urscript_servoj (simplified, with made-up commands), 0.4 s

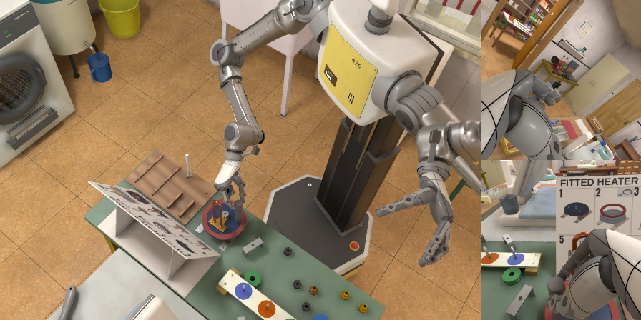R joints 33 35 -76 110 4 -43 99, 501 50 968, -11 58 -80, 98 19 1, 10, tips 16 32 134, 17 68 135, 7 48 68, -11 47 60. L joints -13 78 70 144 -133 106 -44, 398 520 1517, 97 9 -22, 10 -99 5, 104, tips 9 10 133, 25 -112 135, 6 -113 135, -11 -113 131. Torso joints 931. Base. Camera 890 697 2363, -29 -47 -83, -87 48 3
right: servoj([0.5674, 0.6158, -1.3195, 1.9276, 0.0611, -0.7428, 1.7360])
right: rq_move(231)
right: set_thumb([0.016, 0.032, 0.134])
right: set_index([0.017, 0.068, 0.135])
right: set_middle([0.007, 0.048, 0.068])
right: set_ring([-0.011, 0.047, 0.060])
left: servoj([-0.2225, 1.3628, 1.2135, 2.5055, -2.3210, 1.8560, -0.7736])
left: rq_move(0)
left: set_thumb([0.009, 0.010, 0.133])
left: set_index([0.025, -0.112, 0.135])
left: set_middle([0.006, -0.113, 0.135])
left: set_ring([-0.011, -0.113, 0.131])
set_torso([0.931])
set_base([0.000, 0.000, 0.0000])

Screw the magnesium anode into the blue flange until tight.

right: servoj([0.5420, 0.6058, -1.3081, 1.9198, 0.0314, -0.7473, 1.7421])
right: rq_move(255)
right: set_thumb([0.016, 0.046, 0.130])
right: set_index([0.019, 0.054, 0.131])
left: servoj([-0.2224, 1.3628, 1.2147, 2.5060, -2.3203, 1.8569, -0.7737])
set_base([0.000, 0.000, 0.0003])
